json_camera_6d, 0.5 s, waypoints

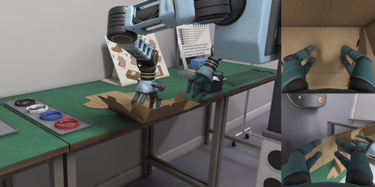R 239 3 1352, -50 86 -10, -57 -41 -71, 35, tips 19 -25 131, 19 26 131, -19 25 131, -19 -25 131. L 24 71 1254, -2 96 26, -72 17 -67, 70, tips 19 43 131, 19 -43 131, -19 -44 131, -19 44 131. Base. Camera 426, 3 -96 -27
{"right": {"position": [0.239, 0.003, 1.352], "rotation": [0.655, 0.300, -0.694, -0.569, -0.409, -0.713], "gripper": 0.035, "thumb": [0.019, -0.025, 0.131], "index": [0.019, 0.026, 0.131], "middle": [-0.019, 0.025, 0.131], "ring": [-0.019, -0.025, 0.131]}, "left": {"position": [0.024, 0.071, 1.254], "rotation": [0.692, 0.205, -0.692, -0.721, 0.169, -0.672], "gripper": 0.070, "thumb": [0.019, 0.043, 0.131], "index": [0.019, -0.043, 0.131], "middle": [-0.019, -0.044, 0.131], "ring": [-0.019, 0.044, 0.131]}, "base": [0.000, 0.000, 0.000]}

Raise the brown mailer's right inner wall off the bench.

{"right": {"position": [0.255, 0.003, 1.367], "rotation": [0.658, 0.294, -0.693, -0.568, -0.411, -0.713], "gripper": 0.035, "thumb": [0.019, -0.026, 0.131], "index": [0.019, 0.025, 0.131], "middle": [-0.019, 0.025, 0.131], "ring": [-0.019, -0.026, 0.131]}, "left": {"position": [0.023, 0.079, 1.256], "rotation": [0.693, 0.189, -0.696, -0.721, 0.170, -0.672], "gripper": 0.071, "thumb": [0.019, 0.043, 0.131], "index": [0.019, -0.043, 0.131], "middle": [-0.019, -0.039, 0.132], "ring": [-0.019, 0.032, 0.132]}, "base": [0.000, 0.000, 0.000]}
